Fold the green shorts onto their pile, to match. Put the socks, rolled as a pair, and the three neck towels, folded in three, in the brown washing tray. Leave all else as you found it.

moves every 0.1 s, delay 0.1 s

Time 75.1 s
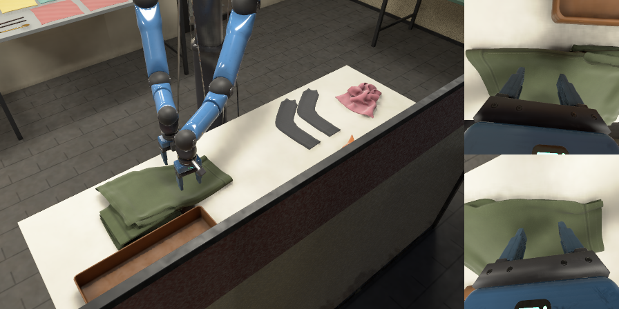C544 R439790541500600500588500548065e420745617 L458790506499600500412499452066e489729580

hold
hold
hold
hold
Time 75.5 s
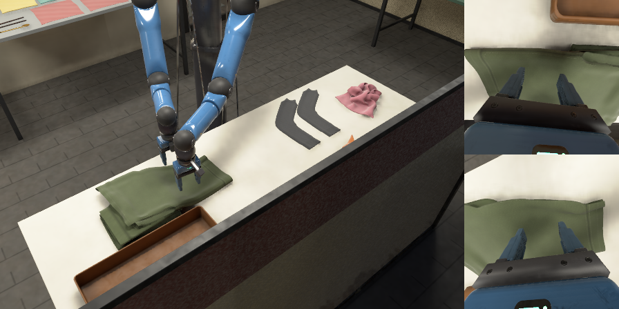C544 R438791540500600500588500548065e420745617 L457791506499600500412500452066e488729580

hold
hold
hold
R510502505500499500500 L510501507500499500500
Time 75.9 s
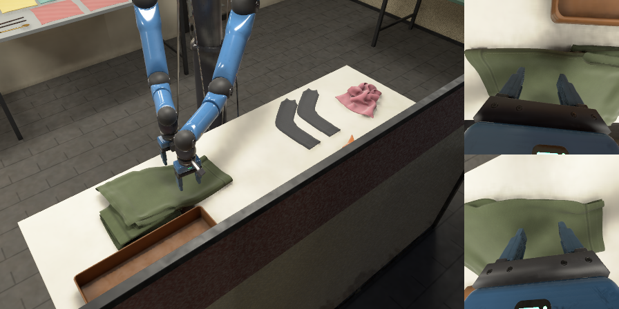C544 R439791540500600500588500548065e420745617 L458791506499600500412500452066e488729580

R520504510500497500500 L522504514500497500497
R529505515500496500500 L532506520500496500500
R534506518500495500497 L537507524500495500500
R538508519500495500500 L541508527500495500497
